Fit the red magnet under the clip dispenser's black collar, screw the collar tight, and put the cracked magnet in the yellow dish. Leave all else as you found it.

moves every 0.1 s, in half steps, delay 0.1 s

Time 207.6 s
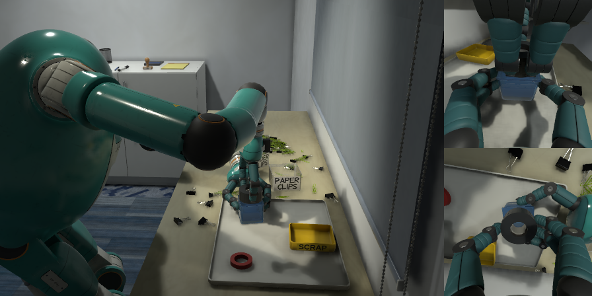C521 R516618489500600500491500600051t500466645i512533647m488534647e492561418 L517631492510527404401500489051t500535645i512467646m488467646e442614580

hold
R499500498500472500500
R500500500501440502500
R500500500501414502500
R500500500500396500500
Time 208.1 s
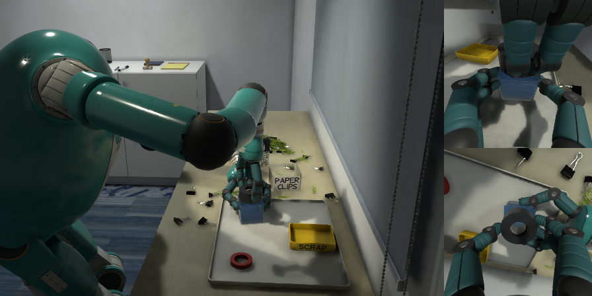C521 R516618489500600500470500595051t500466645i512533647m488534647e492561418 L516631492510527404401500490051t500535645i512467646m488467646e442614580

R500500500500390500500
R500500500500388500500
R500500500501388502500e501488502
R498500501501388502500
R498500501500388500500
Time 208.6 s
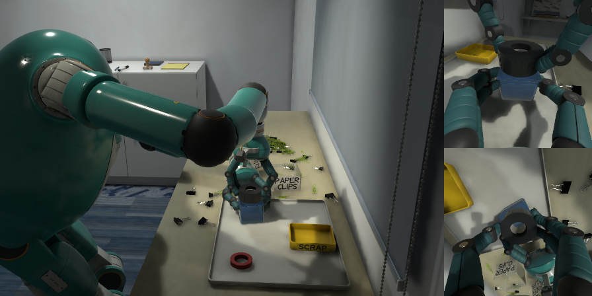C521 R517618489500600500404500526051t500466645i512533647m488534647e493559418 L516631492510527404401500490051t500535645i512467646m488467646e442613580

R498500501500386500500
R498500501500386503500
R498502501500392503500t500515497i500489498m500489498
R498502501500406500500t500505499i500496499m500496499
R497502500500424500500t500499500i500501500m500501500
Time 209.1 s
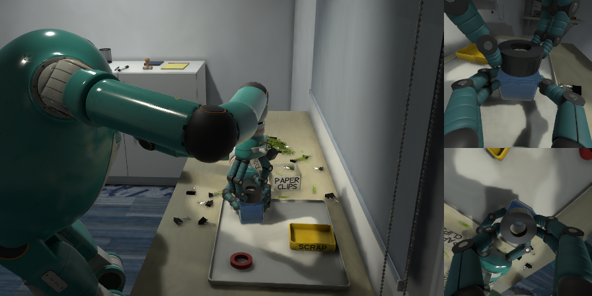C521 R517618489500600500428500431051t500466645i512533647m488533647e493557419 L517631493510527404401500490051t500535645i512467646m488467646e442613580

R497502500500456500500t500498500i500502500m500502500
R497502500500490500500t500497500i500503500m500503500
R500502500500528500500t500497500i500504500m500504500e501496502
R502500499500562500500t500495500i500506500m500505500
R502498499500588500500i500504500
